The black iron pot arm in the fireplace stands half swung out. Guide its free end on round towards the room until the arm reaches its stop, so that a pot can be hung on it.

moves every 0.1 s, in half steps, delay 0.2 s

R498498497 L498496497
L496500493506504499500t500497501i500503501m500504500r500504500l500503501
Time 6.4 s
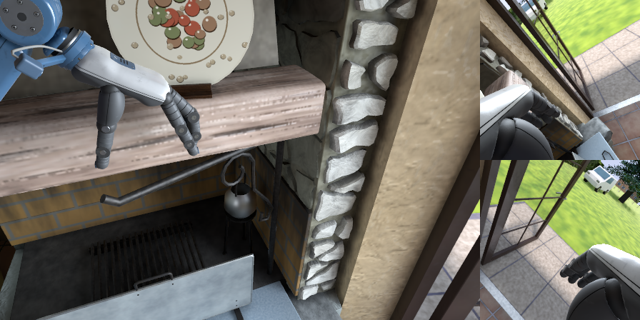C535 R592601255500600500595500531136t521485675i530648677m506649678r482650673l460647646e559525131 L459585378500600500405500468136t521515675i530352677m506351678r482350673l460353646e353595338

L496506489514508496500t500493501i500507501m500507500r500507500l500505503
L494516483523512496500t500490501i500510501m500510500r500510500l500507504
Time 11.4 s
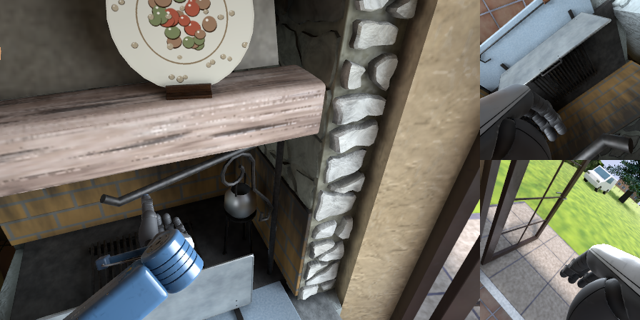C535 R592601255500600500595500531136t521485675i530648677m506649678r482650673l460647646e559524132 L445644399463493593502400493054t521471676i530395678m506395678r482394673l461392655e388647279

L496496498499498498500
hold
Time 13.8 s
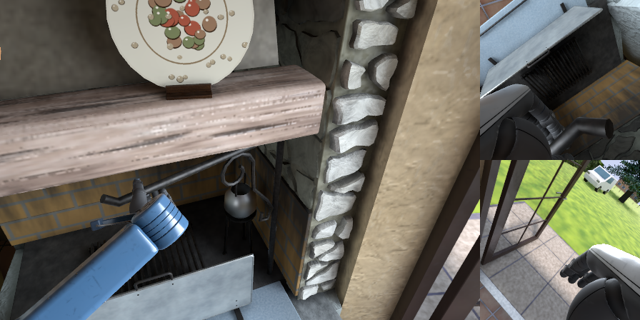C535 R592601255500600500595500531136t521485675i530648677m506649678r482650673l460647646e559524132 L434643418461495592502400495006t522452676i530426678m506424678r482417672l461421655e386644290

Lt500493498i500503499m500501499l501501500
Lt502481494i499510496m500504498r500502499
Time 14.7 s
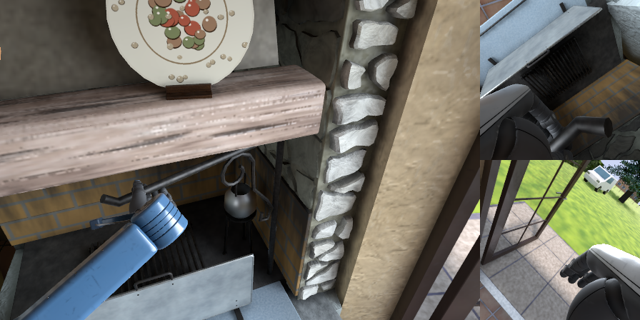C535 R592601255500600500595500531136t521485675i530648677m506649678r482650673l460647646e559524132 L434643418462494592503400495000t522447675i530430677m505429676r483417672l460422655e386644290

L542500449502486499500
L560500429501482497500
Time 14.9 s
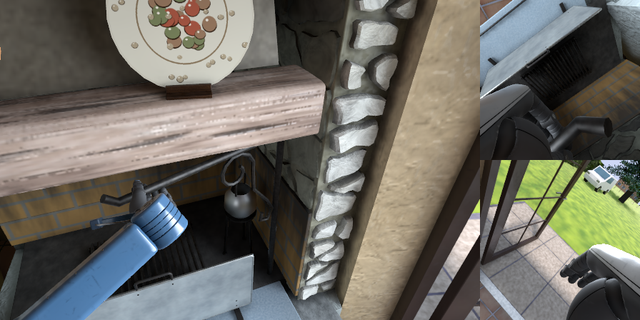C535 R592601255500600500595500531136t521485675i530648677m506649678r482650673l460647646e559524132 L434643418461494592503400495000t522447676i530429677m505429676r482417673l460422655e387644290

L579500418501476497500
R502500492 L589500414501472497500
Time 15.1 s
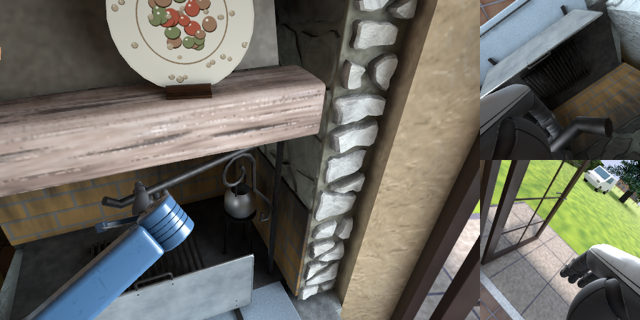C535 R592600256500600499595500531136t521485675i530648677m506649678r482650673l460647646e559524132 L437643415458494591503400495000t522447676i529429677m506429676r482418672l460422655e390645290

L597500416501470497500
R499498498 L599498424500470496500
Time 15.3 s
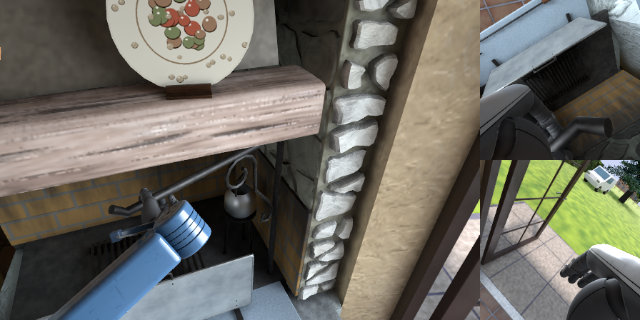C535 R592600255500600499595500531136t521485675i530648677m506649678r482650673l460647646e559525132 L443643408452495587503400496000t522447676i529429677m506429676r483418672l460422655e398646288

L602498429498472497500
L605498435499472498500
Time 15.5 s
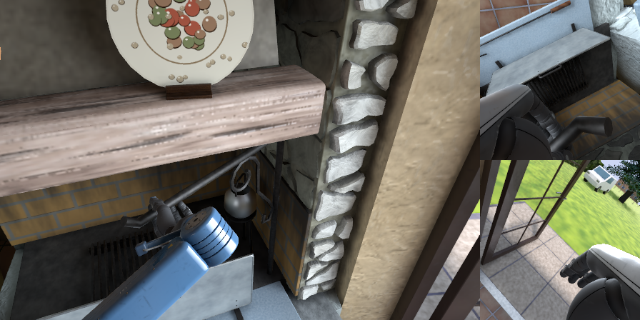C535 R592601255500600500595500531136t521485675i530648677m506649678r482650673l460647646e559525132 L451642400444495582504400497000t522447676i529429677m506429676r483418672l460422655e409646286

L610498439501472497500
L613498444501472497500
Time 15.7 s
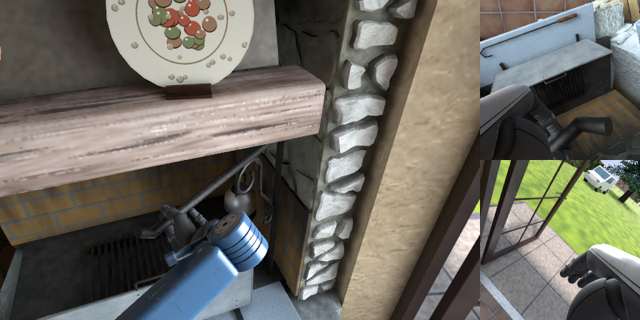C535 R592601255500600500595500531136t521485675i530648677m506649678r482650673l460647646e559525132 L460642393436496577504400498000t522447676i529429677m506429676r483418672l461422655e421645285

L616496449501472497500
L618496455501474497500
